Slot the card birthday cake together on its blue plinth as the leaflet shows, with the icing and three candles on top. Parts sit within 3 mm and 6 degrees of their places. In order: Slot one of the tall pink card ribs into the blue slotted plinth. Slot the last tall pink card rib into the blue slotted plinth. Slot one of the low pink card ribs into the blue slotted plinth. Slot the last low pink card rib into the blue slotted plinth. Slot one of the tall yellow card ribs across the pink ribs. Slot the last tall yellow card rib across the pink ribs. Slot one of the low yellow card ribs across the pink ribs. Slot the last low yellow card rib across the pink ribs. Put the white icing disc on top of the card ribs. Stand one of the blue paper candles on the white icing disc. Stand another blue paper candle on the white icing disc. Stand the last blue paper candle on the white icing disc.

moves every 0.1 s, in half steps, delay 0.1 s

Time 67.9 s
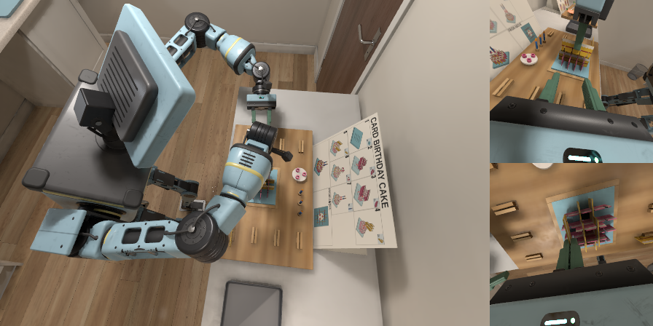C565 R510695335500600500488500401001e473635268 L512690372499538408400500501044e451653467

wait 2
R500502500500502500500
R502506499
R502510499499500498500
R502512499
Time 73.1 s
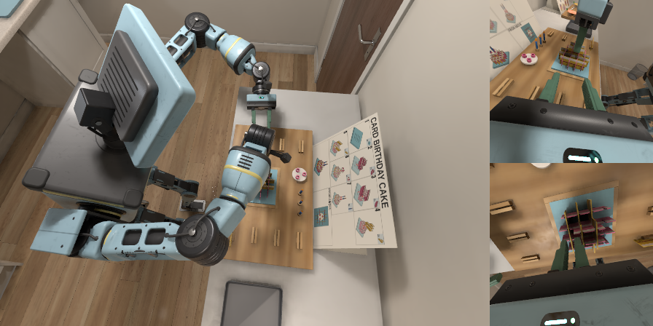C565 R509694333502600499494499400013e473635265 L512690373499538408400500501044e451653467

R481492460500468500500
R480506458501466502500
R479510457499464503500
R479510457498464501500
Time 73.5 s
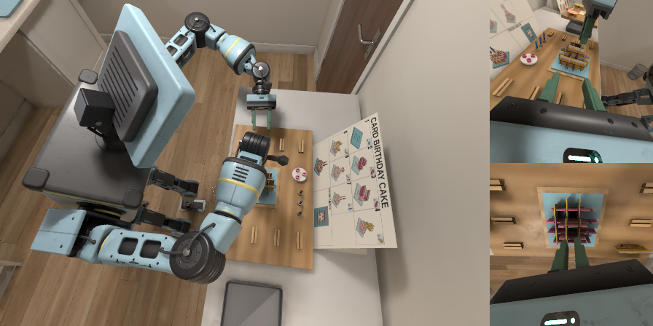C565 R505694325501600500515500401013e472634257 L512690372499538408400500501044e451653467

R479508457500464500504
R480510458500464500500
R479510457498464501503
R479510457498464501500e484500458
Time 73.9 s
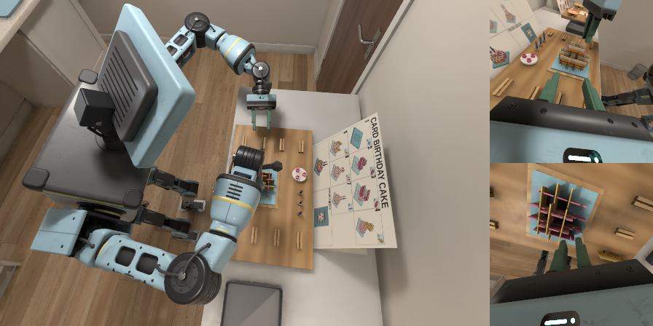C565 R500696316501600500541499409020e470636247 L512690372499538408400500501044e451653467

R480510458500464500504
R480510458500464500500
R479510457499464503504
R479510457498466501500
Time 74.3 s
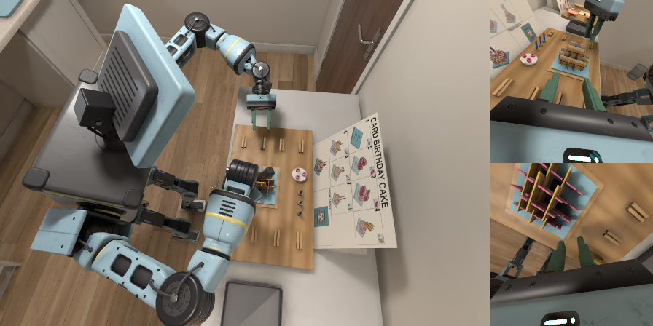C565 R495698305501600499567499426028e466638235 L512690372499538408400500501044e451653467

R479510457500466500504
R477510458500464500500
R479510457498464501504
R480508458498464501500
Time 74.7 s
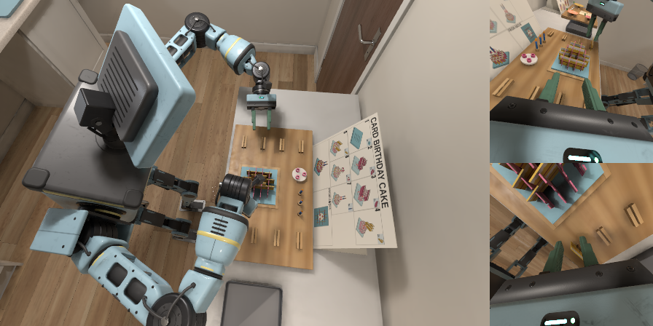C565 R491700296501600499584499446036e461640225 L512690372499538408400500501044e451653467

R480508458501464502503
R479510457501464502500
R479512457498466501503
R480512458498466501500e472504468
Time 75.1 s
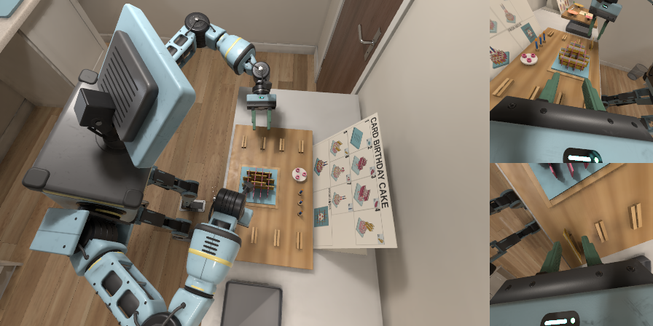C565 R487702287500600499595499470042e455643217 L512690372499538408400500501044e451653467

R481512465500470500500
R487516475500478500500
R494518485498488501500
R498512492498494501500
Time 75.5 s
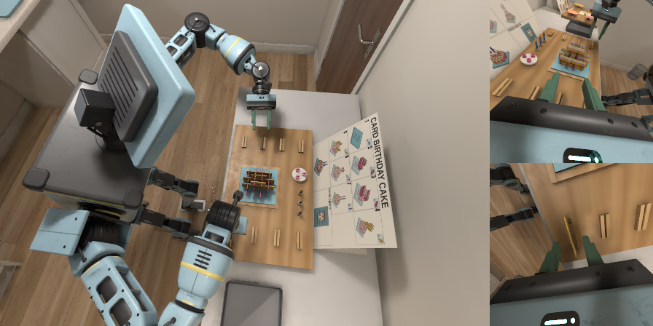C565 R484705281500600499599500487042e451645212 L512690372499538408400500501044e451653467

R498504497500498500503
hold
R500500500
hold
hold
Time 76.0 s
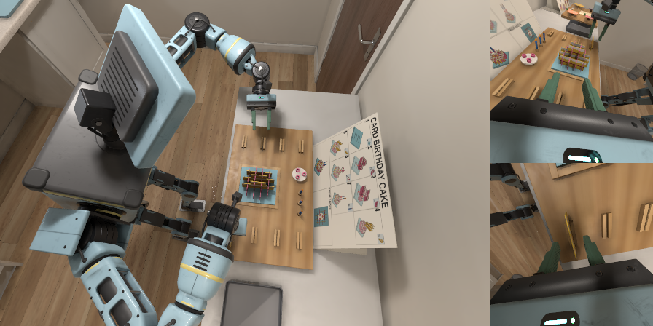C565 R483706281500600499599500488045e451645212 L512690372499538408400500501044e451653467

hold
R500514500500500500479
R502528499502500499469
R500534500
R500532500
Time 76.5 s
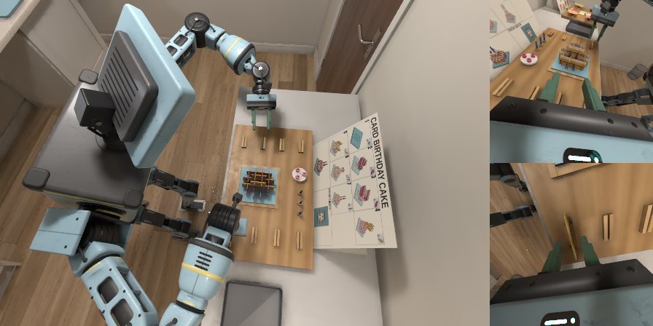C565 R484709281500600499599499488028e451647211 L512690372499538408400500501044e451653467

R500520500
hold
R500500500
R500500500500500500486
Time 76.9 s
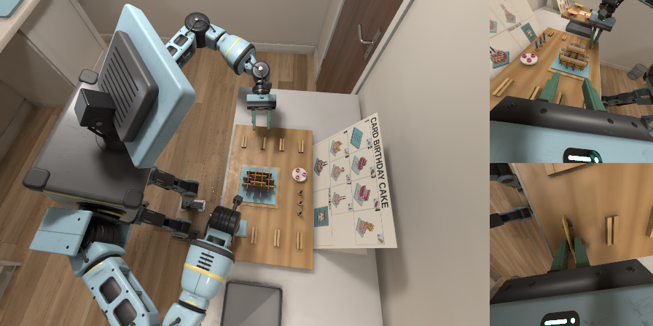C565 R484713281501600500599499488014e451649211 L512690372499538408400500501044e451653467

hold
hold
hold
R501496502
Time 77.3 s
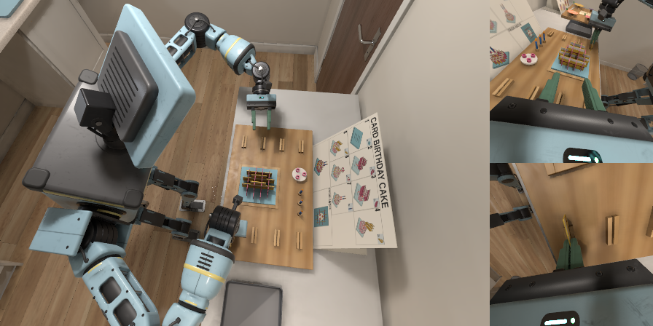C565 R483713281501600500599499488001e451649211 L512690372499538408400500501044e451653467

R501476502
R502456503500504500500
R510458513500516500500
R516472523500530500500e518476522
